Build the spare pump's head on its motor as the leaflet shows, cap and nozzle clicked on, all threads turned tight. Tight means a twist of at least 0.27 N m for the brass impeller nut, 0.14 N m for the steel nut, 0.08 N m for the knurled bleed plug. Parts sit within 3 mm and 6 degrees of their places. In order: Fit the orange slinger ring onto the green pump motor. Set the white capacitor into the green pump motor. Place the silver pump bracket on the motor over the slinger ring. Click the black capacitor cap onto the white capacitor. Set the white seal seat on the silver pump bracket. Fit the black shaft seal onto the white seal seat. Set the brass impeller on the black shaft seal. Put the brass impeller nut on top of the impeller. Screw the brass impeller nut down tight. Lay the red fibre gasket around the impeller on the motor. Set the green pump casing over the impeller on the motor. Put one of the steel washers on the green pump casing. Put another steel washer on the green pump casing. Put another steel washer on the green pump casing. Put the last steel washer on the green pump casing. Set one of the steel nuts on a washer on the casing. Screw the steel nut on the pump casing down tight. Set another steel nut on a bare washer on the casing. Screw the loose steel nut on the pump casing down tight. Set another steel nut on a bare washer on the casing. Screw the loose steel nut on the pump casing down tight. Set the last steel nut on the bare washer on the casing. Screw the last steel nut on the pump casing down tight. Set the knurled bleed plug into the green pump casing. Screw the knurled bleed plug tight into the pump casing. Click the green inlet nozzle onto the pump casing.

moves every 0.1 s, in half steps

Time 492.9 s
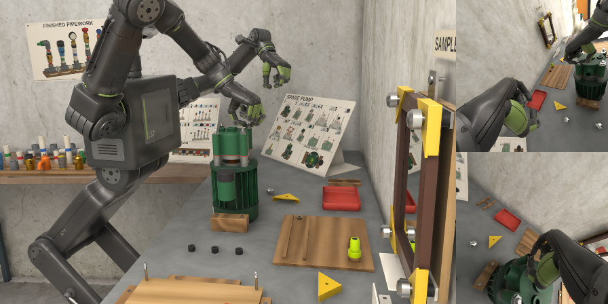C514 R512557535499600500594501465002t518535605i519558608m506545563r490543556l478542550e456474483 L536536595491597477443514581008t518470606i518436608m506456574r490460566l478461560e488533676

R494500500498620500500e561526583
R494498502498606498500e573550552
R494498500500562500500
R496498500500522500500
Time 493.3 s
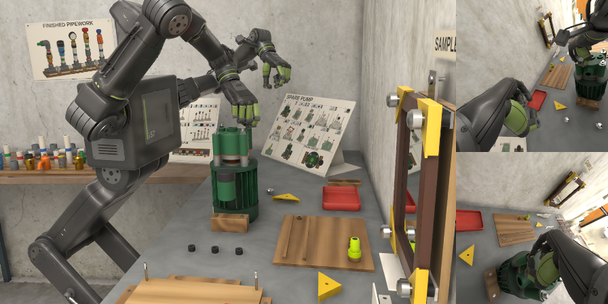C514 R512557535499600499549500413002t518535606i519558608m506545563r490543556l478542550e467480494 L537537595491597477443514581008t518470606i518436608m506456574r490460566l478461560e488533676

hold
hold
R496498500500548500500e546546505
R496498502502590500500t501504498i501494496e577584510
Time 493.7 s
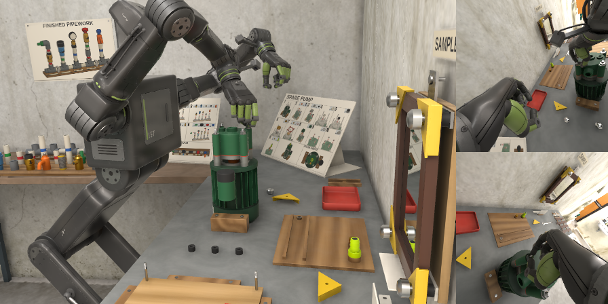C514 R511557535500600499535499406002t518534606i519558608m506545563r490543556l478542550e471484495 L536536595491597477443514581008t518470606i518436608m506456574r490460566l478461560e488533676

R498500502500568500500t500501499i500498499e555566509
R498500500t500499500i500501500
R498500498500504500500t500497500i500504500
Rt500496500
